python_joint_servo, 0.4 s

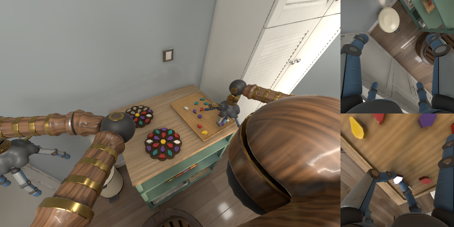R joints 107 84 -103 116 79 -81 92, 401 -643 28, 0 0 -100, 16 -99 0, 24, tips 0 -22 178, 145 0 159, -1 22 179, -146 0 157. L joints -45 79 87 115 -81 -97 20, 604 328 120, 0 0 -100, 0 -100 0, 195, tips 0 110 179, 110 0 179, 0 -110 179, -110 0 179. Torso joints 343. Base. Head -32 46. Camera 103 -47 709, 59 -37 -72, -53 -85 0
right.servo_j([1.865, 1.467, -1.797, 2.028, 1.375, -1.410, 1.605])
right.gripper.move(0.024)
right.move_thumb(0.000, -0.022, 0.178)
right.move_index(0.145, 0.000, 0.159)
right.move_middle(-0.001, 0.022, 0.179)
right.move_ring(-0.146, 0.000, 0.157)
left.servo_j([-0.783, 1.381, 1.524, 2.016, -1.418, -1.694, 0.352])
left.gripper.move(0.195)
left.move_thumb(0.000, 0.110, 0.179)
left.move_index(0.110, 0.000, 0.179)
left.move_middle(0.000, -0.110, 0.179)
left.move_ring(-0.110, 0.000, 0.179)
torso.move(0.343)
base.move(0.000, 0.000, 0.000)
head.move(-0.557, 0.802)

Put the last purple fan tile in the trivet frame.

right.servo_j([1.864, 1.467, -1.797, 2.026, 1.376, -1.411, 1.604])
right.gripper.move(0.002)
right.move_thumb(0.000, -0.015, 0.179)
right.move_index(0.146, 0.000, 0.158)
right.move_middle(0.000, 0.014, 0.179)
right.move_ring(-0.145, 0.000, 0.158)
